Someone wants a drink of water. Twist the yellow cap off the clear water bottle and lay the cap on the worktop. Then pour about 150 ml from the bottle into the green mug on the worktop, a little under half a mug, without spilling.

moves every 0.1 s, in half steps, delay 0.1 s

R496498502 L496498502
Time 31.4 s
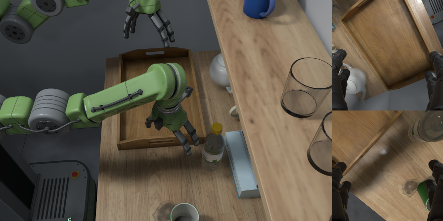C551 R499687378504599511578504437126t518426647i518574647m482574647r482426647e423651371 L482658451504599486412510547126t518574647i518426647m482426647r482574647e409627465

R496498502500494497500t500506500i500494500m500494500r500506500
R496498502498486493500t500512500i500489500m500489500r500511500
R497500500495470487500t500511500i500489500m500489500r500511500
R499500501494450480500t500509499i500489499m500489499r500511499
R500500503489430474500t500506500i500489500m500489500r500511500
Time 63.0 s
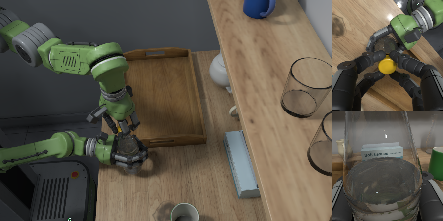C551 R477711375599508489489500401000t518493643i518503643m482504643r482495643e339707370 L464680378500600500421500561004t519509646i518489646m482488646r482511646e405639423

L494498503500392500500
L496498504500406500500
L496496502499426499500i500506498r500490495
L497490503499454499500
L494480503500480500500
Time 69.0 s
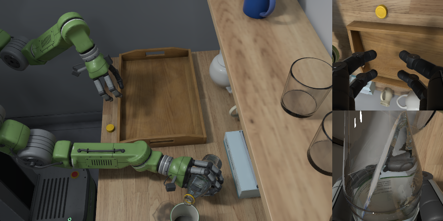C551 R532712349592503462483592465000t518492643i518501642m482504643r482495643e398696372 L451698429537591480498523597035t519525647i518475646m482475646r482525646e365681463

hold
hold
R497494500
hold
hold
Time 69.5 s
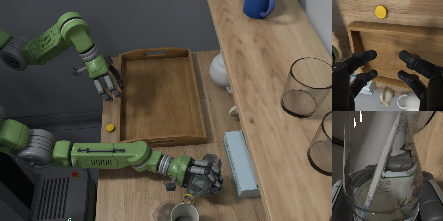C551 R532711349592503462483592465000t518492643i518501642m482504643r482495643e398696372 L451698429537591480498523597035t519525647i518475646m482475646r482525646e365681463

hold
hold
hold
hold
hold
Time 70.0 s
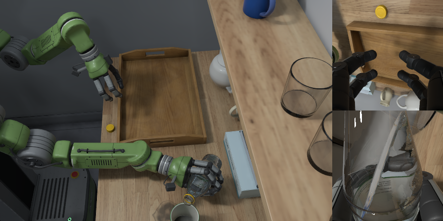C551 R532711349592503462483592465000t518492643i518501642m482504643r482495643e398696372 L451698429537591480498523597035t519525647i518475646m482475646r482525646e365681463

hold
hold
hold
hold
hold
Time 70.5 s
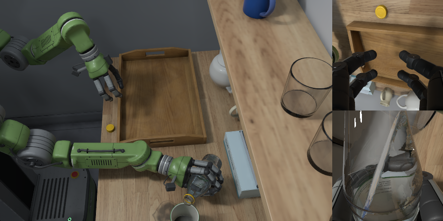C551 R532711349592503462483592465000t518492643i518501642m482504643r482495643e398696372 L451698429537591480498523597035t519525647i518475646m482475646r482525646e365681463

hold
hold
hold
hold
hold
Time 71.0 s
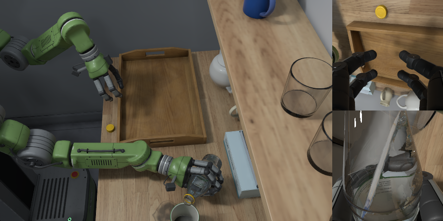C551 R532711349592503462483592465000t518492643i518501642m482504643r482495643e398696372 L451698429537591480498523597035t519525647i518475646m482475646r482525646e365681463

hold
hold
hold
hold
hold
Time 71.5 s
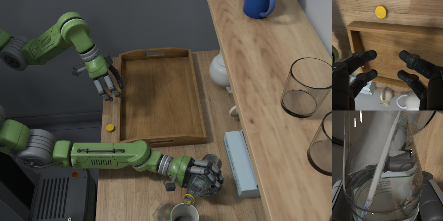C551 R532711349592503462483592465000t518492643i518501642m482504643r482495643e398696372 L451698429537591480498523597035t519525647i518475646m482475646r482525646e365681463

hold
hold
hold
hold
hold
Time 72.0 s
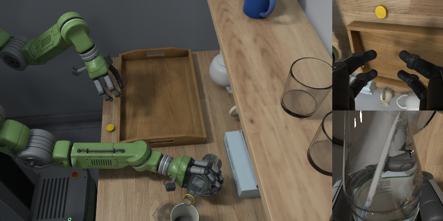C551 R532711349592503462483592465000t518492643i518501642m482504643r482495643e398696372 L451698429537591480498523597035t519525647i518475646m482475646r482525646e365681463

hold
hold
hold
hold
hold
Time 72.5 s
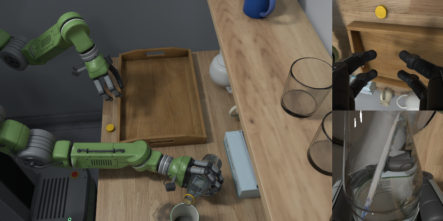C551 R532711349592503462483592465000t518492643i518501642m482504643r482495643e398696372 L451698429537591480498523597035t519525647i518475646m482475646r482525646e365681463

hold
hold
hold
hold
hold
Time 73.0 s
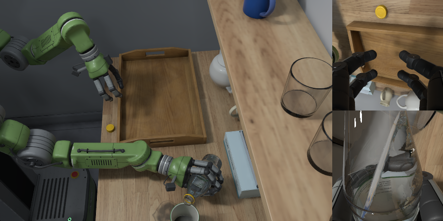C551 R532711349592503462483592465000t518492643i518501642m482504643r482495643e398696372 L451698429537591480498523597035t519525647i518475646m482475646r482525646e365681463

hold
hold
hold
hold
hold
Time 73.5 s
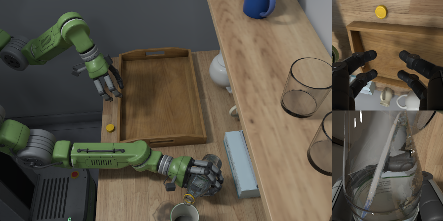C551 R532711349592503462483592465000t518492643i518501642m482504643r482495643e398696372 L451698429537591480498523597035t519525647i518475646m482475646r482525646e365681463

hold
hold
hold
hold
hold
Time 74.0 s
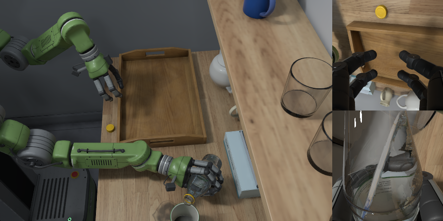C551 R532711349592503462483592465000t518492643i518501642m482504643r482495643e398696372 L451698429537591480498523597035t519525647i518475646m482475646r482525646e365681463

hold
hold
hold
hold
hold
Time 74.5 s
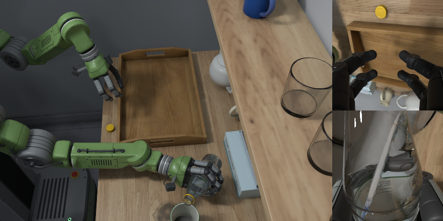C551 R532711349592503462483592465000t518492643i518501642m482504643r482495643e398696372 L451698429537591480498523597035t519525647i518475646m482475646r482525646e365681463

hold
hold
hold
hold
hold
